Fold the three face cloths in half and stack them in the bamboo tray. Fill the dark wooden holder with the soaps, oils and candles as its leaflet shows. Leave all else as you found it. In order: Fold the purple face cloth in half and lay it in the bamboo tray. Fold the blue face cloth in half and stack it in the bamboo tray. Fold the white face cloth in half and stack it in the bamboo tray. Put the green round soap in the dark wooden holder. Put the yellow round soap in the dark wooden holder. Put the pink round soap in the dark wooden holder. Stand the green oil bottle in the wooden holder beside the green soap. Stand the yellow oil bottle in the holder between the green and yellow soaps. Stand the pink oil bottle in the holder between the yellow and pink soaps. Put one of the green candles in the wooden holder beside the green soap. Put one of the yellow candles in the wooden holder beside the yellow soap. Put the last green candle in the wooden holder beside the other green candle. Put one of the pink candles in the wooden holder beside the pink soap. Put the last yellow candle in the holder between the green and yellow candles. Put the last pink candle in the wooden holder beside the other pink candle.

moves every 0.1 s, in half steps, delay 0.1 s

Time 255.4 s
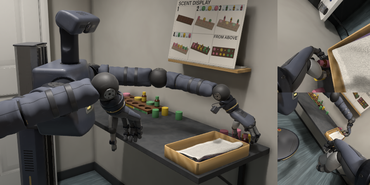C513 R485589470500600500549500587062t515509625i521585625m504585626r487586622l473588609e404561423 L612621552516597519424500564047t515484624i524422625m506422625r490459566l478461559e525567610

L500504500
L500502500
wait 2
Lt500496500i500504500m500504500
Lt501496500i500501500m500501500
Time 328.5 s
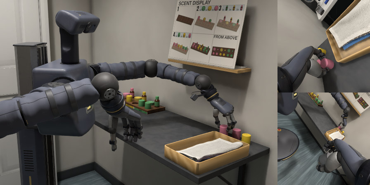C513 R485589470500600500549500587062t515509625i521585625m504585626r487586622l473588609e404561423 L597615581517597517431500572031t515475624i524428625m507429625r490458556l478458551e517561647

L477484516500498500500e485482526
L463484530500494500500
L450484541500492500500
L439486551499492502500
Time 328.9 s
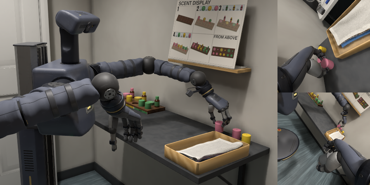C513 R485589470500600500549500587062t515509625i521585625m504585626r487586622l473588609e404561423 L590612587517597518428500569031t515475624i524428625m507429625r490458556l478458551e513557656

L437488557499492502500
L439490558500492500500
L440490556500492500500
L447490553502492501500
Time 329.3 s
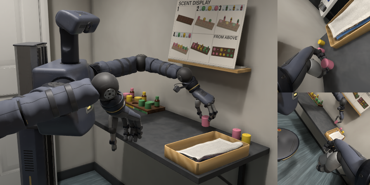C513 R485589470500600500549500587062t515509625i521585625m504585626r487586622l473588609e404561423 L578610598517597518424501565031t515475624i524428625m507429625r490458556l478458551e504557667

L451492551501492503500e452494542
L454494551499492502500
L455494552500492500500
L455494552502492501500
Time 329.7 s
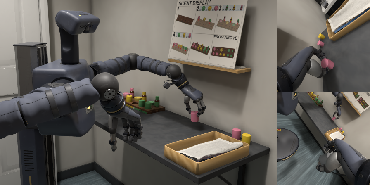C513 R485589470500600500549500587062t515509625i521585625m504585626r487586622l473588609e404561423 L568608610515597519421501561031t515475624i524428625m507429625r490458556l478458551e493557678

L455492552502492501500m499507498r500499500
L455494552501492503500
L454494553499492502500
L456494555500492500500
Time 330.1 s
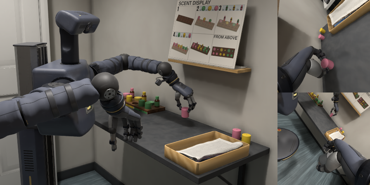C513 R485589470500600500549500587062t515509625i521585625m504585626r487586622l473588609e404561423 L557607623513597520417500555031t515475624i524428625m506429625r490457556l478458551e477560688

L456494555500492500500
L456494555502492501500
L456494555502492501500
L456496555499490502500
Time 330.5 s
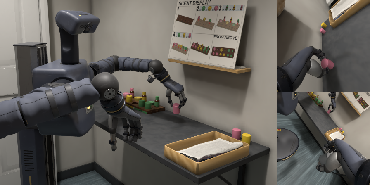C513 R485589470500600500549500587062t515509625i521585625m504585626r487586622l473588609e404561423 L548606634513597521414500551031t515475624i524428625m506429625r490457556l478458551e466562692

L456496555499490502500
L456496555500492500500
L456496555502492501500
L457498556502492501500
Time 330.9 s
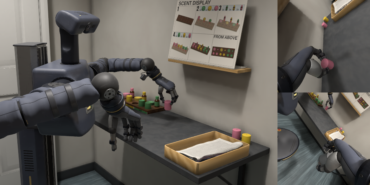C513 R485589470500600500549500587062t515509625i521585625m504585626r487586622l473588609e404561423 L537605647511597522410500544031t515475624i524428625m506429625r490457556l478458551e447567696

L457498556500494500500e429524498
L457498556500492500500e434528494
L457498556500492500500
L456498555500494500500
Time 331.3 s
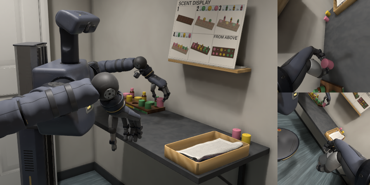C513 R485589470500600500549500587062t515509625i521585625m504585626r487586622l473588609e404560423 L528604660510597522408501539031t515475624i524428625m506429625r490457556l478458551e432572695

L456498555501494503500
L457500556501494503500
L457500556500494500500
L456500557500494500500t500488497m501506498e449522480
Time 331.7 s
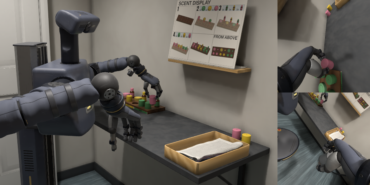C513 R485589470500600500549500587062t515509625i521585625m504585626r487586622l473588609e404560423 L520604671508597522406500535031t515475624i524428625m506429625r490457556l478458551e422575693

L455500559500494500500e450522478
L454500561500494500500e455518477
L456500562502492501500e457514478
L456498562502492501500e463512480
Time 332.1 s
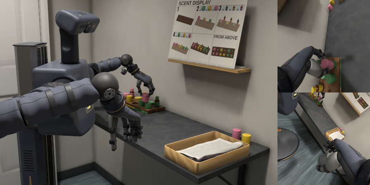C513 R485589470500600500549500587062t515509625i521585625m504585626r487586622l473588609e404561423 L509604686507597523405500530031t515475624i524429625m507429625r490457556l478458551e408580687

L456500562500494500500e466512479
L456500562500494500500e472510481
L456500562500494500500e474508482
L456500562e477506484
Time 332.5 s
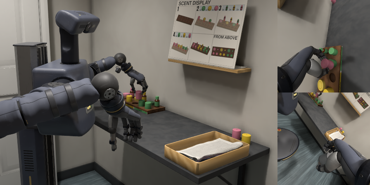C513 R485589470500600500549500587062t515509625i521585625m504585626r487586622l473588609e404561423 L500604700507597523403501525031t515475624i524429625m507429625r490457556l478458551e401583682

L457500560500496500500e485506487
L458500558500494500500e488506489
L461500558502494501500e487502491
L462498556502496501500e493500496
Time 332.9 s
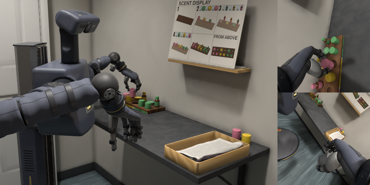C513 R485589470500600500549500587062t515509625i521585625m504585626r487586622l473588609e404561423 L491604713506597523402501522031t515475624i524429625m507429625r490457556l478458551e397584680

L463498555500496500500e495500497
L464500553500494500500e497500498
L465500551e498500499
L467500548502496501500e502498501
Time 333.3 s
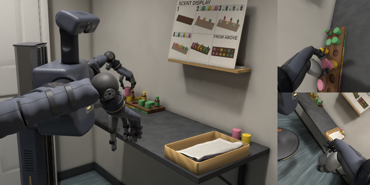C513 R485589470500600500549500587062t515509625i521585625m504585626r487586622l473588609e404561423 L483604725505597523402501519031t515475624i524429625m507429625r490457556l478458551e397584679

L469500546
L470502545500498500500
L470504545500498500500
L470506545500496500500
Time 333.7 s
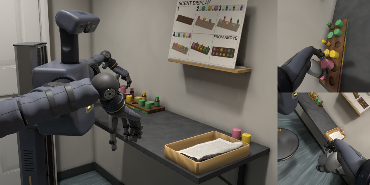C513 R485589470500600500549500587062t515509625i521585625m504585626r487586622l473588609e404560423 L477605734505597523402501517031t515475624i524429625m507429625r490457556l478458551e397584680

L470510545
L471512543502498501500
L472514541502498501500
L475516536
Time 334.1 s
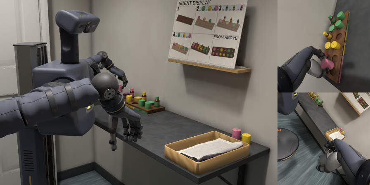C513 R485589470500600500549500587062t515509625i521585625m504585626r487586622l473588609e404560423 L470607745504597524401500515031t515475624i524429625m507429625r490457556l478458551e399583681

L481516531500498500500
L489514524
L494514515t502487497m499507497
L500514510
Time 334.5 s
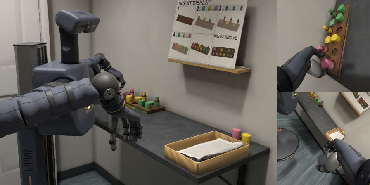C513 R485589470500600500549500587062t515509625i521585625m504585626r487586622l473588609e404560423 L467611750504597524401500515031t515475624i524429625m506429625r490457556l478458551e401583682

L504512508
L507512504
L505514503
L503512502
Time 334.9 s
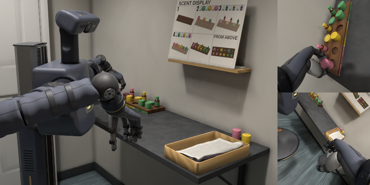C513 R485589470500600500549500587062t515509625i521585625m504585626r487586622l473588609e404560423 L468614751504597524401500514031t516475624i524429625m506430624r490457556l478458551e402584683

L503508502
hold
hold
hold
L500500500497500501500
